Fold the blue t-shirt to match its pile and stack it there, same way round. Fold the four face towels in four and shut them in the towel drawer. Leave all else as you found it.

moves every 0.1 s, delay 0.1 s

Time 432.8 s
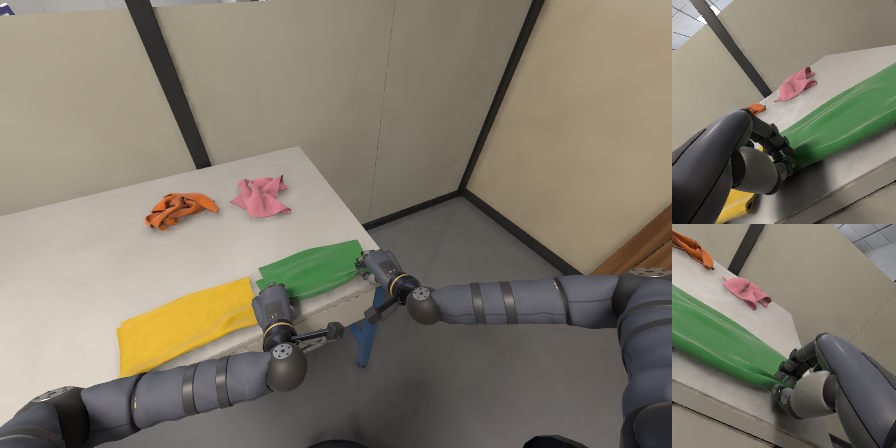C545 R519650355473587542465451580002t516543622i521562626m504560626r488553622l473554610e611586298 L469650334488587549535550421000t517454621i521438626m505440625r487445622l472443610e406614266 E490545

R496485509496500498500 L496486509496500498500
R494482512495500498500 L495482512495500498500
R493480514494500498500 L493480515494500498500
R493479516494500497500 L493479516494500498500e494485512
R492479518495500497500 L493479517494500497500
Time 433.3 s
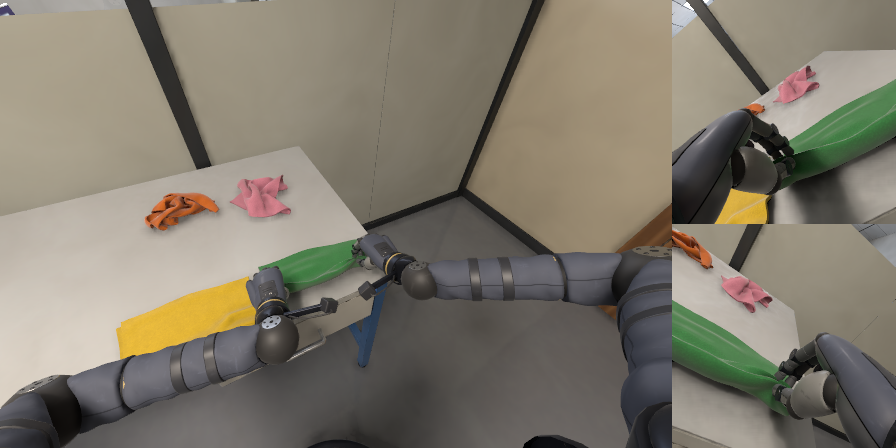C545 R516642361475591534464459583002t516543622i521561626m504560626r488553622l473554610e610579303 L467642339491591541537542417000t517454621i521438626m505440625r487446622l472443610e404610269 E490545

R491481519495500498500 L492481519495500497500
R492483519495500498500e487480516 L491483519496500498500
R492483520496500498500e487480515 L491483519496500498500
R491483521496500498500r500499500e486481514 L491484520496500498500
R490485520496500498500e485483513 L490485521496500499500
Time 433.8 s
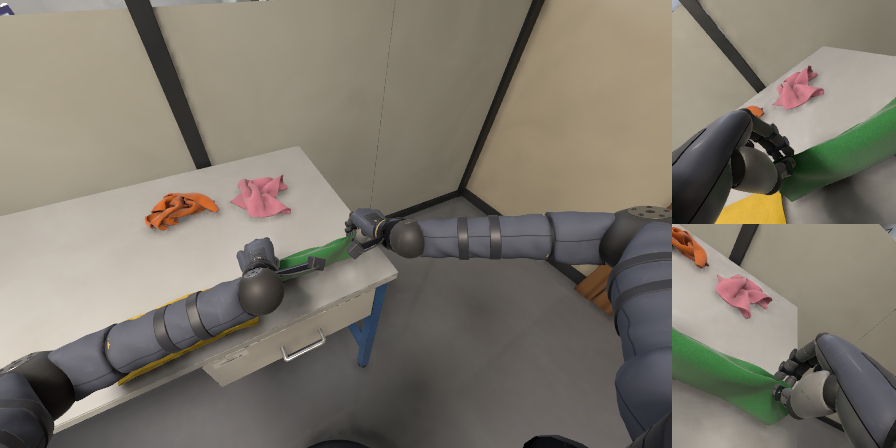C545 R512632371480594526462468587002t516543623i521561626m504559626r488553622l473554610e604568311 L462632349496594533539532413000t517454621i521438626m505440625r487446622l472443610e402603275 E490545

R491486521497500498500e485483512 L490486522497500499500
R491487522497500499500 L491487522497500498500
R490487522497500499500 L490487522497500498500
R490488522497500498500 L490488522497500499500
R490489523497500498500 L490489522497500499500e501487510
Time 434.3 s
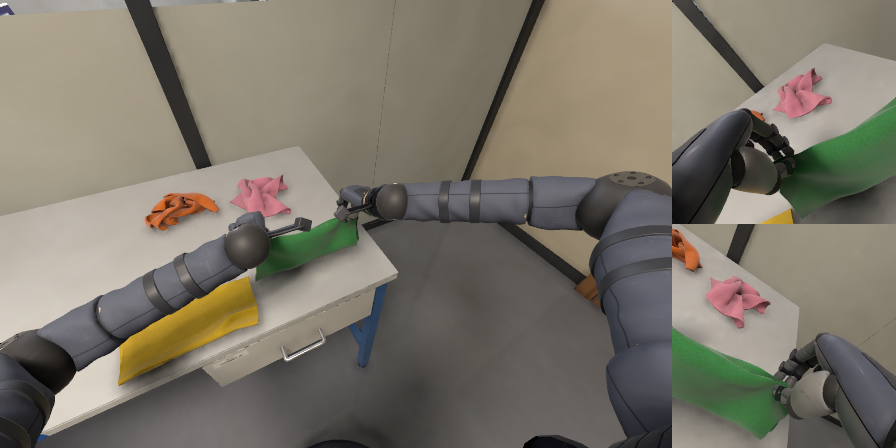C545 R507625382482597519461475589002t516543623i521561626m504559626r488552622l473554610e595560318 L457625361498597526539525411000t517454621i521438626m505440625r487446622l472443610e401597280 E490545

R490489523497500499500 L490489523497500499500e501487510
R491489523497501499500 L490490523498500499500e503489509
R490491523498501499500 L490491523498500499500e503490508
R490492523499500499500 L489492523498500499500
R489495523 L489495523
